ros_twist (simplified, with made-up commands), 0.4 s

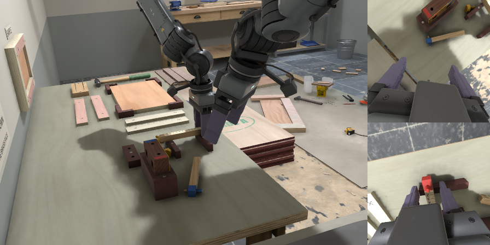R 121 -130 39, 0 0 -100, -3 100 0, 46. L 189 201 190, 25 -27 -93, -73 -68 0, 94. Base. Camera 445 822 482, -25 -89 -38, -96 29 -6

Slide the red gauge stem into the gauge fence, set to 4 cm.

right_twist: {linear: {x: 0.000, y: 0.000, z: -0.001}, angular: {x: 0.00, y: 0.00, z: 0.00}}
right_gripper: {position: 0.006}
left_twist: {linear: {x: 0.000, y: 0.000, z: 0.000}, angular: {x: 0.00, y: 0.00, z: 0.00}}
left_gripper: {position: 0.094}
cmd_vel: {linear: {x: 0.000, y: 0.000}, angular: {z: 0.000}}
